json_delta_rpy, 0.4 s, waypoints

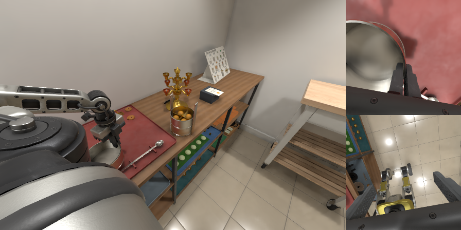R 372 -163 1253, 0 0 -100, 0 -100 0, 110. L 178 475 891, 0 0 -100, 94 33 0, 4. Base. Head 45 38. Camera 103 61 1314, 56 56 -62, 71 -71 0

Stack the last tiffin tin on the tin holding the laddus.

{"right": {"position": {"x": -2.1, "y": 0.0, "z": 0.8}, "rotation": {"roll": 0.0, "pitch": -0.1, "yaw": 0.0}}, "left": {"position": {"x": -1.4, "y": 0.2, "z": 0.7}, "rotation": {"roll": 0.0, "pitch": -0.1, "yaw": 0.0}, "grip": 0.00}, "base": {"forward": 25.5, "left": 0.0, "turn_left": 0.0}, "head": {"pan": -0.1, "tilt": 0.0}}
